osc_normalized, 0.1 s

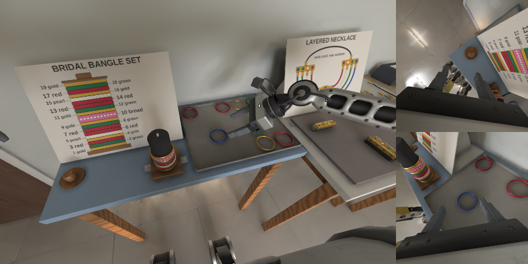R 443 -203 89, 30 64 -70, 91 -42 0, 79. L 357 354 227, 0 0 -100, 70 -71 0, 60. Base. Head -11 48. Camera 117 -16 452, 65 -13 -75, -20 -98 0

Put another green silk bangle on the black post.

[0.041, -0.132, -0.036, -0.004, 0.004, -0.034, -0.44, 0.000, 0.000, 0.000, 0.000, 0.000, 0.000, -0.09, 0.000, 0.000, 0.000, 0.000, 0.000]
